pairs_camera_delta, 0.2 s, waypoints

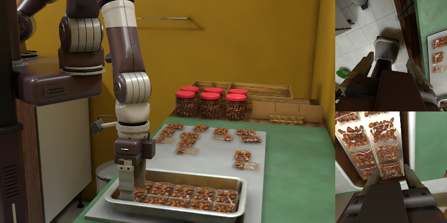R -75 169 914, -2 97 24, -24 23 -94, 69. L -150 -74 1539, -1 97 26, 70 19 -68, 94. Base. Camera 1248, 1 -97 -26

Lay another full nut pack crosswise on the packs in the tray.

R: position x=+2 y=-22 z=-4 rotation rx=+0.0 ry=-0.5 rz=-0.1 grip=+9 | L: position x=+0 y=+0 z=+0 rotation rx=+0.0 ry=+0.0 rz=+0.0
